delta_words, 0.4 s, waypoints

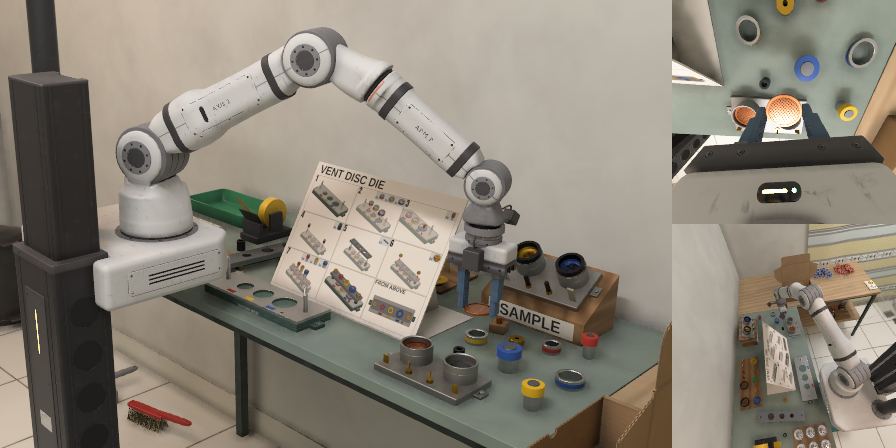R 262 608 1445, 0 100 1, 80 1 -60, 51. Base. Camera 740, 0 30 95, 100 -2 0

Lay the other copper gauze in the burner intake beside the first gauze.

R left 33 down 58 near 52 cw 7 close 5 B500500500
